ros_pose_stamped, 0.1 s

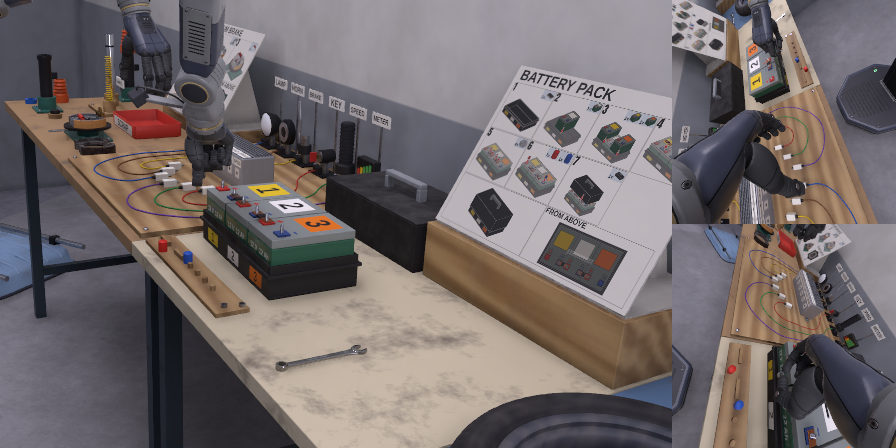R 412 -92 133, 0 0 -100, 48 88 0, 0, tips 18 36 106, 19 57 107, 6 45 64, -10 42 57, -22 41 52. L 420 270 251, -7 25 -97, -25 93 26, 85, tips 15 3 124, 21 -97 125, 4 -97 125, -12 -98 122, -27 -94 107. Base. Camera -91 -1344 534, 50 80 -32, 86 -51 6
right_pose: {position: {x: 0.4120, y: -0.0919, z: 0.1329}, orientation: {x: 0.248, y: 0.969, z: 0.000, w: 0.001}}
right_gripper: {position: 0.0000}
right_thumb: {thumb_x: 0.0182, thumb_y: 0.0363, thumb_z: 0.1060}
right_index: {index_x: 0.0186, index_y: 0.0565, index_z: 0.1073}
right_middle: {middle_x: 0.0065, middle_y: 0.0447, middle_z: 0.0644}
right_ring: {ring_x: -0.0100, ring_y: 0.0425, ring_z: 0.0572}
right_little: {little_x: -0.0216, little_y: 0.0412, little_z: 0.0517}
left_pose: {position: {x: 0.4199, y: 0.2699, z: 0.2512}, orientation: {x: 0.128, y: -0.983, z: -0.130, w: 0.017}}
left_gripper: {position: 0.0847}
left_thumb: {thumb_x: 0.0151, thumb_y: 0.0030, thumb_z: 0.1243}
left_index: {index_x: 0.0211, index_y: -0.0965, index_z: 0.1253}
left_middle: {middle_x: 0.0038, middle_y: -0.0970, middle_z: 0.1253}
left_ring: {ring_x: -0.0125, ring_y: -0.0976, ring_z: 0.1217}
left_little: {little_x: -0.0274, little_y: -0.0945, little_z: 0.1072}
base: {forward: 0.0000, left: 0.0000, turn_left: 0.000}

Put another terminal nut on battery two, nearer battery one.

right_pose: {position: {x: 0.4244, y: -0.0954, z: 0.1334}, orientation: {x: 0.082, y: 0.997, z: 0.004, w: -0.001}}
right_thumb: {thumb_x: 0.0178, thumb_y: 0.0386, thumb_z: 0.1046}
right_index: {index_x: 0.0191, index_y: 0.0543, index_z: 0.1061}
right_middle: {middle_x: 0.0065, middle_y: 0.0447, middle_z: 0.0643}
right_ring: {ring_x: -0.0103, ring_y: 0.0419, ring_z: 0.0573}
right_little: {little_x: -0.0211, little_y: 0.0407, little_z: 0.0520}
left_pose: {position: {x: 0.4199, y: 0.2700, z: 0.2511}, orientation: {x: 0.128, y: -0.983, z: -0.129, w: 0.016}}
left_gripper: {position: 0.0852}
left_thumb: {thumb_x: 0.0152, thumb_y: 0.0034, thumb_z: 0.1236}
left_index: {index_x: 0.0212, index_y: -0.0967, index_z: 0.1252}
left_middle: {middle_x: 0.0037, middle_y: -0.0970, middle_z: 0.1250}
left_ring: {ring_x: -0.0124, ring_y: -0.0977, ring_z: 0.1216}
left_little: {little_x: -0.0282, little_y: -0.0974, little_z: 0.1058}
base: {forward: 0.0000, left: -0.0001, turn_left: 0.000}
